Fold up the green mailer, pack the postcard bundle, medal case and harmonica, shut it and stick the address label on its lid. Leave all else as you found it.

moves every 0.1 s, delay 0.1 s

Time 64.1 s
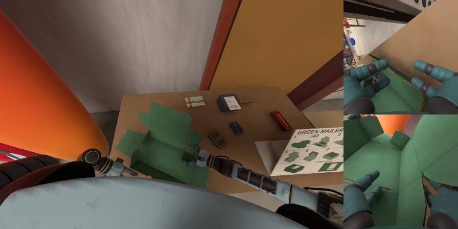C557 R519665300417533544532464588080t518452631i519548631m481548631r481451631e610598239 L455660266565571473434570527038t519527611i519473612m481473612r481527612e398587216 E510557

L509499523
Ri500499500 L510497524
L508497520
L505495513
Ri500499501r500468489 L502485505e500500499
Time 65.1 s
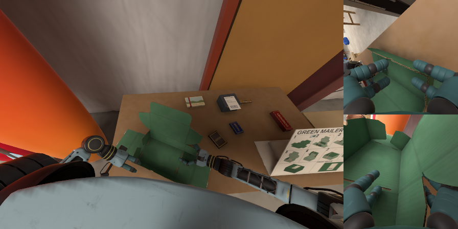C557 R519665300417533544532464588081t518452631i519549631m481548631r481451631e610598240 L459650278558578476428563530038t519527611i519473612m481473612r481528612e396591223 E510557

Rr500469490 L500498542512500530500e494519549
Ri500498501 L499500545514500531500e500523555
L499503543513500530500e508524554
L499507539512500527500e514523549
L500514532510500521500
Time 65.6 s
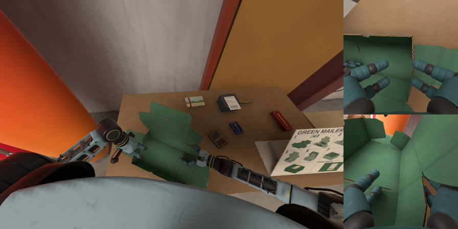C557 R519665300417533544532464588080t518452631i519549631m481548631r481451631e610598239 L457651296519598491410521537038t519527611i519473612m481473612r481527611e394598243 E510557

Ri500497500 L501520524508500516500
L501528515505500509500
Rr500470491 L501534509503500505500
L501538505
Ri500498500 L501537503
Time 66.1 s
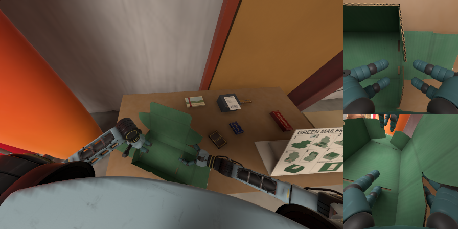C557 R519665300417533544532464588080t518452631i519548631m481548631r481451631e610598239 L457662305500600500408500538038t519527611i519473612m481473612r481527611e401605254 E510557

L501526501
hold
Rr500471491
hold
hold
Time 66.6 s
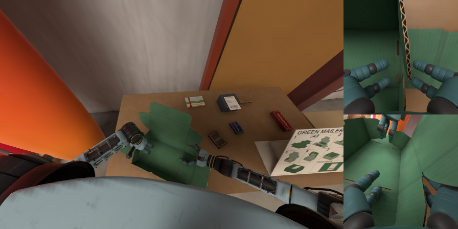C557 R519665300417533544532464588080t518452631i519548631m481548631r481451631e610598239 L458670306500600500408500538038t519527611i519473612m481473612r481527611e403607253 E510557

L500502500495500502500t500497498i500503498m500503498r500497498
Ri500498500 L500504500491500504500
Rr500472492 L500505500488500505500t500497498i500503498m500503498r500497498
L501504500487500505500t500497499i500503499m500503499r500496499
L500504500487500505500t500496499i500503499m500503499r500496499
L501505500486501505500t500495500i500504500m500504500r500495500
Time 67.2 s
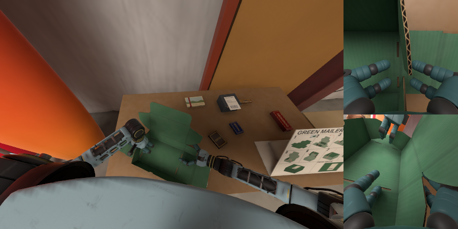C557 R519665300417533544532464588080t518452631i519548631m481548631r481451631e610598239 L458672306495599488408500538031t519524609i519476610m481476610r481524609e407609258 E510557

L500505500486501506500t500495500i500505500m500505500r500495500
L500505500487501505500t500495500i500505500m500505500r500495500
L501503500492500504500t500495500i500505500m500505500r500495500
Rr500473492 L501501499496500502500t500495500i500505500m500505500r500495500
L501500499t500495500i500505500m500505500r500495500
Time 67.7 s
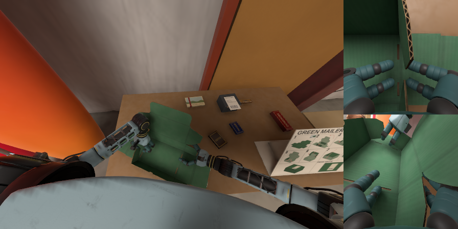C557 R519665300416533544532464588080t518452631i519548631m481548631r481451631e610597239 L458674305487594469408500539018t519516609i519482609m481482609r481517609e414612266 E510557

Lt500495500i500505500m500505500r500495500
Ri500498500 L501501499t500495500i500505500m500505500r500500499
Lt500495500i500505500m500505500r500501500
Rm500501500r500473493 Lt500495500i500505500m500505500
Lt500495500i500505500m500505500
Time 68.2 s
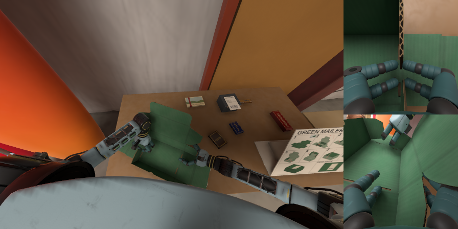C557 R519665300416533544532464588080t518452631i519548631m481548631r481451631e610598239 L458674305487594469408500539003t519509609i519489609m481489609r481514609e415612266 E510557

Rr500474493 L500502499503500499500t500500499i500500499m500505500
L502504499506500497500t500499498i500502497m500501498r500497498
L503506498510500495500t500497497i500506495m500503496r500494496
L505507498513500494500t500495497i500508495m500505495r500492495
Rm500499500 L507507497514500494500e490498478
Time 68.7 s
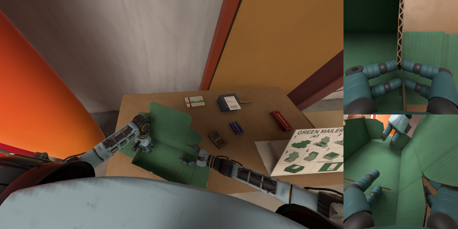C557 R519665300416533544532464588080t518452631i519548631m481548631r481451631e610597239 L459675305489596474408500539000t519506608i519491608m481494608r481513608e413612264 E510557

L507507496514500494500r500496498
L507507496512500495500
Rr500474493 L505507496509500496500
L503507496506500497500
Ri500500501r500474493 L502507497
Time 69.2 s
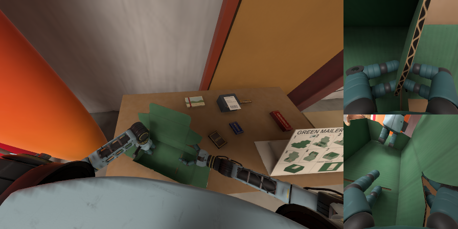C557 R519665300416533544532464588079t518452631i519547631m481548631r481452631e610598239 L462677305497600493408500539000t519506608i519491608m481496606r481510607e410611257 E510557

Ri500501500 L501508497
L500508497
Rr500474493 L499507498
hold
hold
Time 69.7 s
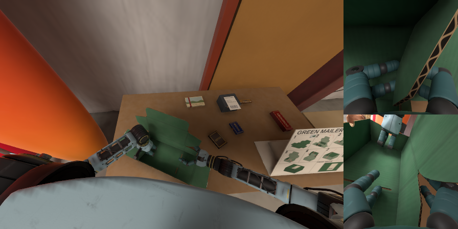C557 R519665300416533544532464588079t518452631i519548631m481548631r481452631e610598239 L463679305498600495408500539000t519506608i519491609m481495606r481510607e410611256 E510557

hold
Re495507490
Re492510484 Li500508494r500497499
Re490512479
Re489512479
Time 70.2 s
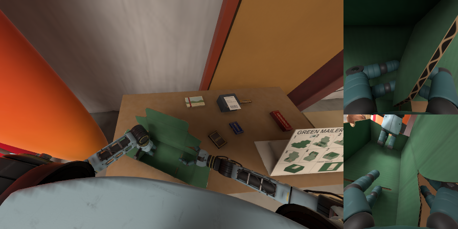C557 R519665300416533544532464588080t518452631i519548631m481548631r481452631e609599238 L463679305498600495408500539000t519506608i519491609m481495606r481510607e410611256 E510557

Re488513478
R500506498t500506497i500493495m500493495r500496495e489511479
R502501499t500514486i500487486m500487486r500509487e494505485
R506497499t500517483i500482482m500483483r500514485
R513492497t500514485i500486485m500486485r500517485
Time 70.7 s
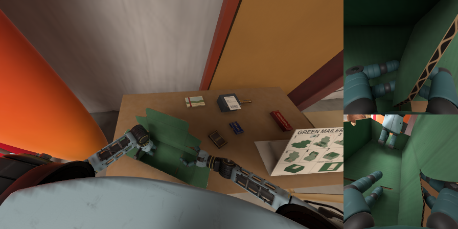C557 R520666300417534544531463588060t518462623i519539624m481539624r481457625e606602230 L464678305498600496408500539000t519506608i519491608m481495606r481510607e410611256 E510557

R516492494500501500500t500501501i500498502m500499502r500505502 Lm500504497r500498500
R518495493497504500500t500500507i500493505m500494505r500510504
R516499496492508502500t500507503i500482498m500483498r500518498
R511504501485516504500t499518487i500474482m500474482r500526482
R505507506479524507500i500479482m500479482
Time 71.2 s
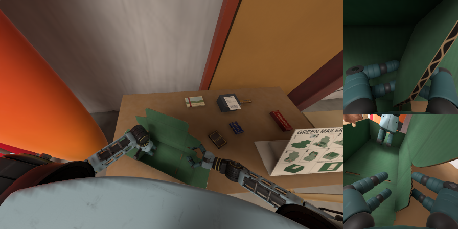C557 R526664298419536547537468587033t519473619i519523619m481522618r481478619e610598226 L463679305498600496408500539000t519506608i519491608m481496606r481511607e409611256 E510557

R500511509476531510500t500499492i500505493m500506494r500494493
R498511505477531510500t500489502i500517501m500518504r500482501
R496508489484521507500i500520504r500480504
R492504474492508503500i500510503r500490503
R487501466498497501500i500502501r500498501
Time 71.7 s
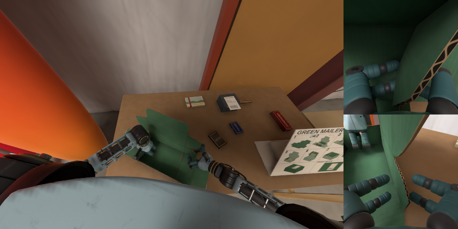C557 R527668299435544562569499573037t518474611i519527611m481525611r481473611e605601219 L463679305498600496408500539000t519506608i519491608m481496606r481510607e409611256 E510557

R482500467500492500500
R476500473500489500500
R471501480500489500500 Li500509493r500498501
R467501490500489500500
R464500499500494500500
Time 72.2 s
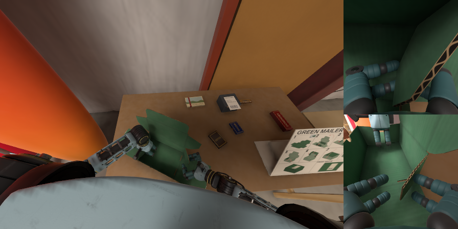C557 R518668287428544553560500580038t518473612i519528612m481527612r481473611e605600216 L463679305498600496408500539000t519506608i519491608m481495606r481510607e409611256 E510557

R463496510500507500500
R465495518499522499500
R470495523495532495500e425527451
R478498525491537492500i500501501e413520452
R485498527491537493500
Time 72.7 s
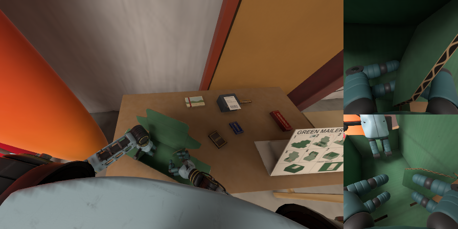C557 R503666293441547566575501566038t518473612i519527611m481527612r481473611e590609211 L463679305498600496408500539000t519506608i519491608m481496606r481510607e409611256 E510557

R489499526494535496500
R493500524496533497500e395489472 Lm500504497r500499502
R495494517496528498500e411482481
R497475502497519498500e447479480
R498457488498508497500i500501501e484480477
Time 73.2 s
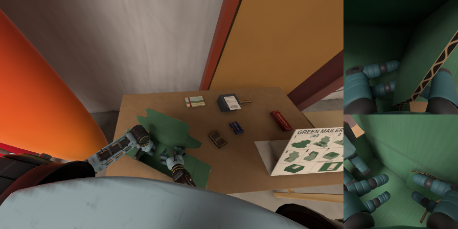C557 R500665303479555581597501525038t518473612i519527612m481527612r481473611e550609197 L464678305498600496408500539000t519506608i519491608m481496606r481510607e410611256 E510557

R500453477499495492500
R501461472500484486500
R502476469501472479500i500500499
R504488468502464474500
R505495467504458472500
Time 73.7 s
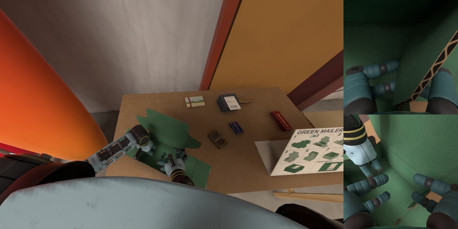C557 R499649292476560577590483541039t518473612i519528612m481527612r481473611e555604189 L464679305498600496408500539000t519506608i519491608m481495606r481510607e410611256 E510557

R506498466506456472500e575505525
R505498465509454473500e574500531
R506499465511454475500
R506499465513453477500
R506499465515453480500
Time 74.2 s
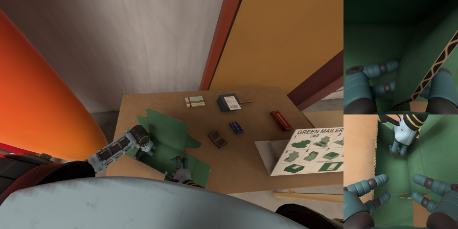C557 R501647277456565562534449579038t518473612i519527611m481527612r481473611e585606199 L463678305498600496408500539000t519506608i519491608m481495606r481510607e410611256 E510557

R506499466518453482500
R506499466521453484500
R506499466523454487500
R506501466524456489500
R506506469524459492500
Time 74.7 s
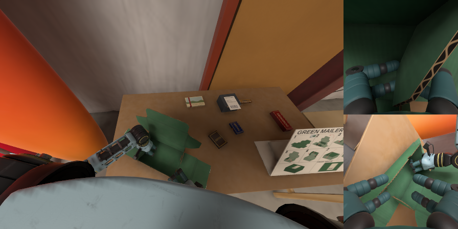C557 R502646261436563543467426559038t518473612i519527611m481527612r481473611e606597212 L463679305498600496408500539000t519506608i519491608m481495606r481510607e409611256 E510557

R505516475521466494500
R504536486515477497500
R506546498 Li500509492m500504496
R513537514503497500500
R518518527500502500500
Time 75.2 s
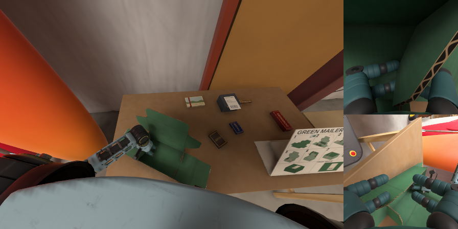C557 R504657254425558532446419523038t518473612i519527611m481527612r481473611e612593218 L463678305498600496408500539000t519506608i519491608m481495606r481510607e409611256 E510557

R517505535
R510501537
R503501538500498499500
R496500539500497499500
R489500539500497499500r500499501
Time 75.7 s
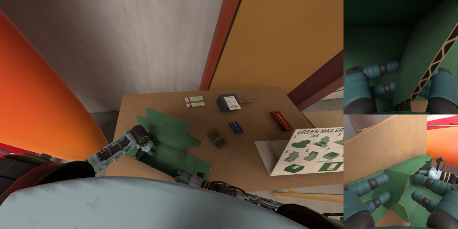C557 R509660269426558533447419524038t518473612i519527611m481527612r481473611e614593228 L463679305498600496408500539000t519506608i519491608m481495605r481511607e409611256 E510557

R482500538500500500500e488512537 L499504499499500500500
R478500534500508500500e481520516
R477499528500513500500
R476499516500508500500
R473499505501497500500
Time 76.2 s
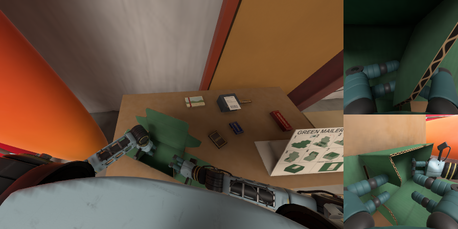C557 R501660284428559538448419528038t518473612i519527611m481527612r481472612e608599239 L463679305498600496408500539000t519506608i519491608m481495605r481510607e409611256 E510557

R471500498501483500500
R471500494500474500500
R476500492500474499500
R484496492499479499500
R493485495499487499500
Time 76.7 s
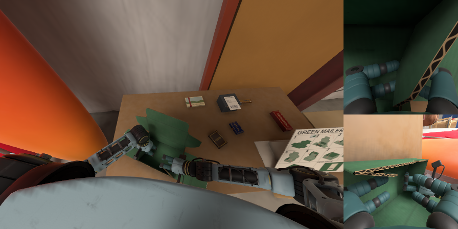C557 R489660282421558519443419513038t518473612i519527611m481527612r481472612e603600256 L463679305498600496408500539000t519506608i519491608m481495605r481510607e410611256 E510557

R503474499
R513469501499498499500
R525472499498500498500
R540480496498501496500
R553488492497501494500 Li500510491m500504497
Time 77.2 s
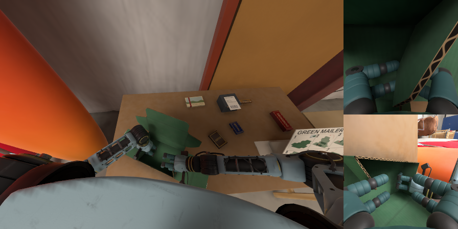C557 R494650281421560512440420510038t518473612i519527611m481527612r481472612e606590266 L463679305498600496408500539000t519506607i519491608m481495605r481510607e410611256 E510557

R563494489496501492500
R567497488496501491500
R566500487496501492500
R561504488496501493500e522453477
R554509488497501494500e515464478
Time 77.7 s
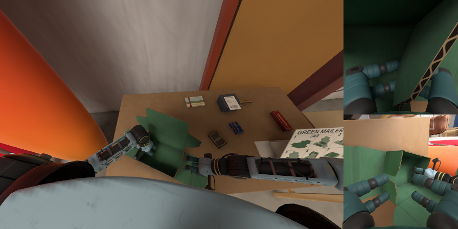C557 R522648277429569510432428514038t518473612i519527611m481527612r481472612e621569257 L463679305498600496408500539000t519506608i519491608m481495605r481510607e409611256 E510557

R547515489497500494500e512479474
R540521489e508492475
R534526489498500497500e505501479
R528530490e502510482
R525532491e501514483
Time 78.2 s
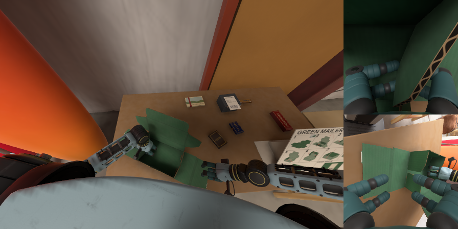C557 R540656272433574509428433517038t518473612i519527611m481527612r481472612e626560247 L463679305498600496408500539000t519506608i519491608m481495605r481510607e409611256 E510557

R523534490e500519479
R521531491e499518481
R515521494
hold
hold
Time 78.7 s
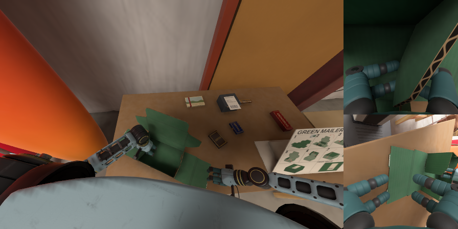C557 R549667269433574508428433517038t518473612i519527611m481527612r481472612e626567239 L463678305498600496408500539000t519506608i519491608m481495605r481511607e409611256 E510557

hold
hold
hold
hold
R498500500
hold
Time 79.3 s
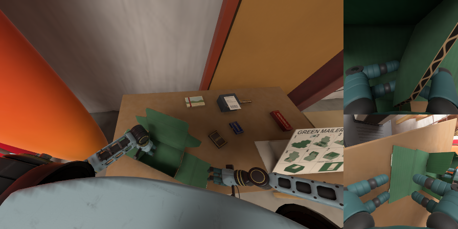C557 R549668269433574508428433517038t518473612i519527611m481527612r481472612e626567239 L463678305498600496408500539000t519506608i519491608m481495605r481510607e409611256 E510557

R498500500
hold
hold
hold
Re500503492
Re499506486
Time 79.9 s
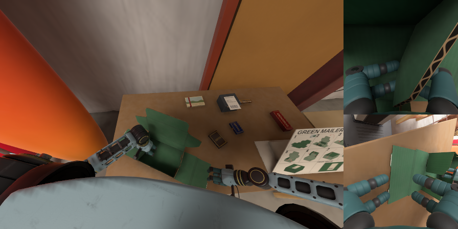C557 R549668269433574508428433517038t518473612i519527611m481527612r481472612e626567239 L463678305498600496408500539000t519506608i519491608m481495605r481510607e409611256 E510557

R499500500e499508482
Re498509482
Re498508482
Re498507483
Re498506484
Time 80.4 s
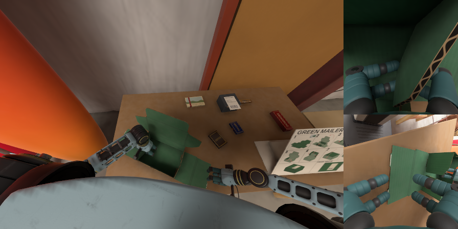C557 R549668269433574508428433517038t518473612i519527611m481527612r481472612e626571233 L463679305498600496408500539000t519506608i519491608m481495605r481510607e409611256 E510557

Re497507484
Re496508483
Re495509482
Re495509481
Re493511480
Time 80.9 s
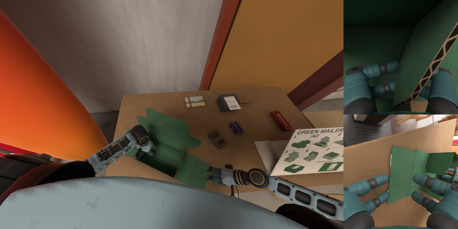C557 R549668269433574508428433517038t518473612i519527611m481527612r481472612e624574226 L463679305498600496408500539000t519506608i519491608m481495605r481510607e409611256 E510557

Re491512477
Re488514474
Re484517470
Re479521466
Re472525462
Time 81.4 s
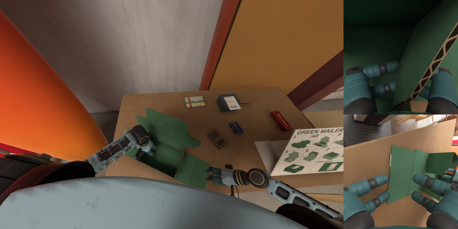C557 R549668269433574508428433517038t518473612i519527611m481527612r481472612e620580216 L463679305498600496408500539000t519506608i519491608m481495605r481510607e409611256 E510557

Re464529460
Re460528463
hold
Re484510488
hold
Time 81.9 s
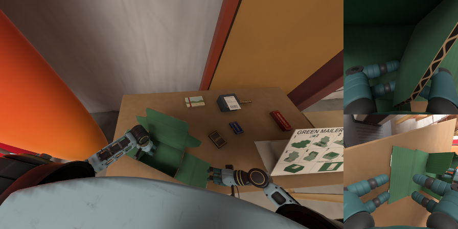C557 R549668269433574508428433517038t518473612i519527611m481527612r481472612e607590201 L463679305498600496408500539000t519506608i519491608m481495605r481510607e410611256 E510557

hold
hold
R499500500
R497504499
R496508497 L499505499
R495511498
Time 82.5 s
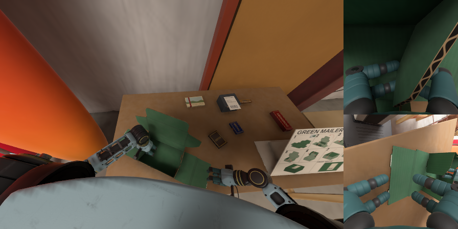C557 R549669268433574508428433517038t518473612i519527611m481527612r481472612e605591200 L463679305498600496408500539000t519506608i519491608m481495605r481510607e409611256 E510557

R495511499
R494510501 L499506499
R494508503
R493505504
R492502503
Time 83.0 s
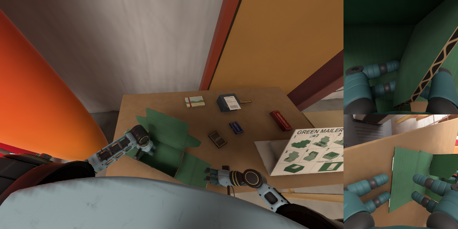C557 R547673269433574509428433517038t518473612i519527611m481527612r481474611e603594200 L463679305498600496408500539000t519506607i519491608m481495605r481510607e410611256 E510557

R492501503r500498501
R492501503501500500500
R494500502504500500500
R494498500509500499500r500497502
R494497499515502498500
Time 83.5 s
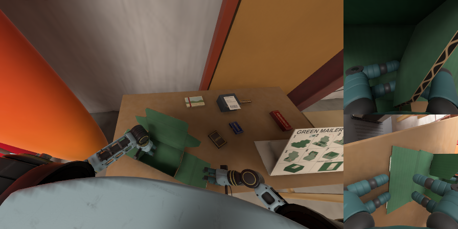C557 R545673269435575511427434516038t518473612i519527611m481527612r481473611e601595201 L463679306498600496408500539000t519506607i519491608m481495605r481511607e409611256 E510557

R493497499520504497500
R493497499521507496500
R493498500518509496500
R493498502512514497500r500501499e474495473
R494499504506518498500t500499501
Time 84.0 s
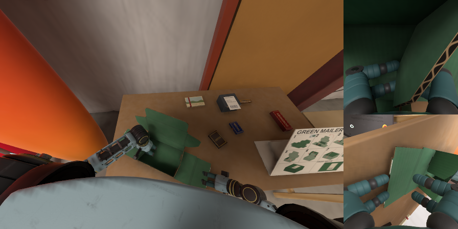C557 R544672269441572536424435506038t518474611i519527611m481527612r481471613e598590191 L463679305498600496408500539000t519506608i519491608m481495605r481511606e409611256 E510557

R496500504503522500500
R499500503501523500500t500498501r500502498
R501499502499521501500
R500497503496517503500r500501499
R499494503493512506500
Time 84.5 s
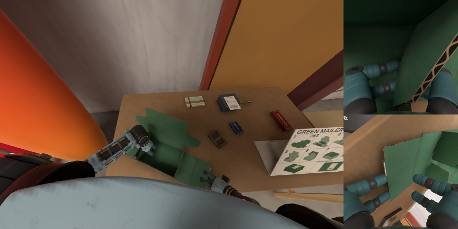C557 R544672270456572554428436527039t518472612i519527611m481527612r481473612e583589180 L463679305498600496408500539000t519506608i519491608m481495605r481511606e409611256 E510557

R498492504490508508500
R497490505487504510500
R496489506487502511500t500500499e500509507
R494490506489499509500
R493492507493496506500t501500499
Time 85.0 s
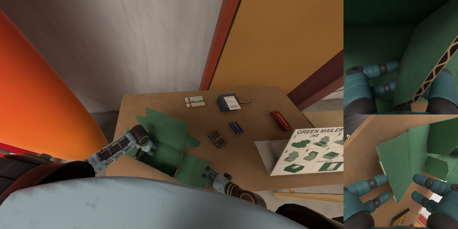C557 R544668271451574545439434543039t518472612i519527611m481527612r481473611e579590180 L463679305498600496408500539000t519506608i519491608m481495605r481511606e409611256 E510557

R491497506496491503500t501500500
R490500505498487502500
R488502503499482501500
R487503502499480501500
R491502501500485500500 L499504499
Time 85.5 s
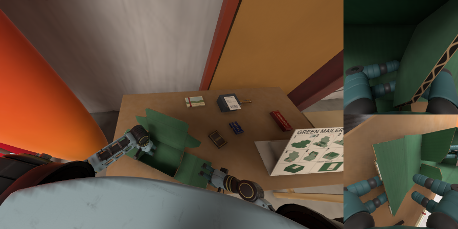C557 R540667273441574532435433535039t519472612i519527611m481527612r481473611e584595185 L463679305498600496408500539000t519506608i519492608m481495605r481511606e410611256 E510557

L499503499
Lt500496497
Rt499500500
hold
hold
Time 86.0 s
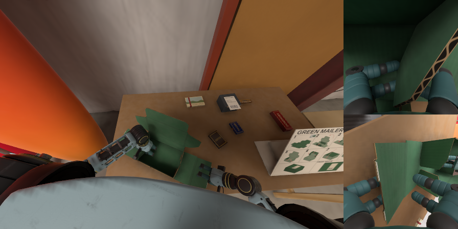C557 R538668273438574526432433529039t519473612i519527611m481527612r481473611e588597190 L463679305498600496408500539000t519506607i519492607m481495605r481510607e409611256 E510557

R497493501500501502500r500499500
R493484501501501504500r500499501
R488472503503501507500e499494493
R483462506505501511500e499494493
R477454510509500520500e498495494
R472451512512500527500e495499496
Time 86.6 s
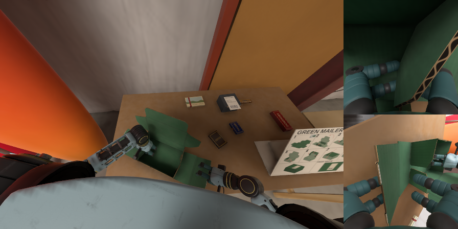C557 R535659274434569529437427528039t518472612i519527611m481527612r481472612e588595188 L463679305498600496408500539000t519506607i519492607m481495605r481510607e409611256 E510557

R472458512513500531500r500501499e489505499
R475467512513500531500
R477475511513500530500
R476478512513501529500
R469481514513501527500
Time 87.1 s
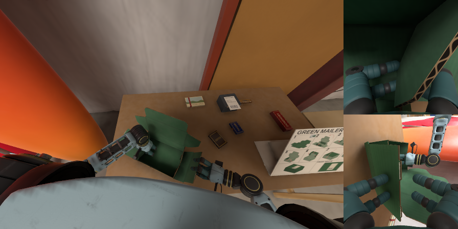C557 R523642279412530538472405513039t518472612i519527611m481527612r481472612e583598187 L463679305498600496408500539000t519506607i519492607m481495605r481510607e409611256 E510557

R463487517511501524500
R469502514
R481517508502500505500
R492529503499500497500
R497533501497500494500t501500500 Lm500505496
